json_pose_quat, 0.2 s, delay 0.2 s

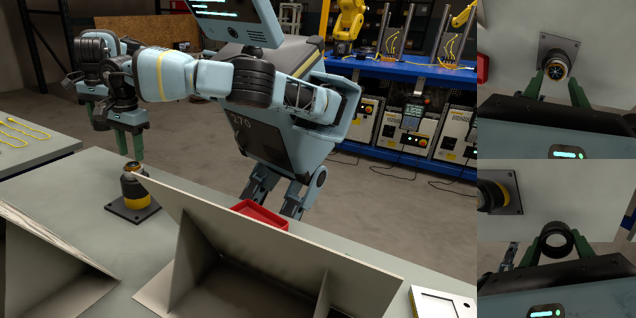R 535 -209 187, 0 0 -100, 47 -88 0, 58. L 550 -10 165, 0 0 -100, 26 -97 0, 49. Base. Camera 861 711 526, -62 -64 -45, -73 69 3
{"right": {"position": [0.535, -0.209, 0.187], "rotation": [0.002, -0.970, -0.244, 0.000], "gripper": 0.058}, "left": {"position": [0.550, -0.010, 0.165], "rotation": [0.002, -0.991, -0.131, 0.002], "gripper": 0.049}, "base": [0.000, 0.000, 0.000]}

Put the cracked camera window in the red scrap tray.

{"right": {"position": [0.536, -0.209, 0.187], "gripper": 0.048}, "left": {"position": [0.550, -0.010, 0.139], "rotation": [0.002, -0.991, -0.135, 0.002]}}
